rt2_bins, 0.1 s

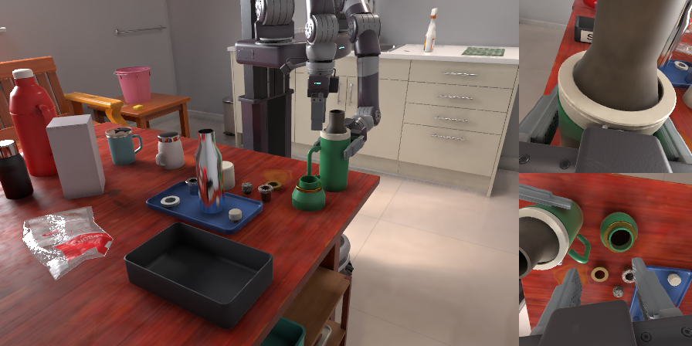R 363 -378 966, 0 0 -100, 47 -88 0, 61. L 360 -299 862, 3 -98 -21, -100 -3 0, 87. Base. Camera 894 -1172 1252, -62 66 -41, 74 67 -3

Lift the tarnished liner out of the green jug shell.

0 127 141 136 128 128 103 91 128 128 128 128 128 128 57 128 128 128
